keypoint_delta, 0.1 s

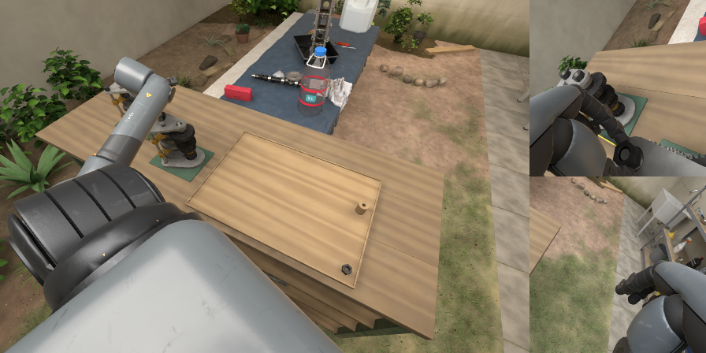R 575 389 -14, 0 100 0, 68 0 73, 96, tips 17 -13 122, 29 106 123, 6 107 125, -18 107 121. L -367 511 642, -1 100 0, 49 1 -87, 11, tips 15 -26 123, 25 -62 124, 6 -44 67, -13 -40 59. Base. Head 43 54. Camera 720, 0 81 59, 100 0 0

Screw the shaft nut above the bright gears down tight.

R499499500500501501500501501t500500500 L498500503488500507517500493t504484496i499512496m500500498r500499499 B500500500
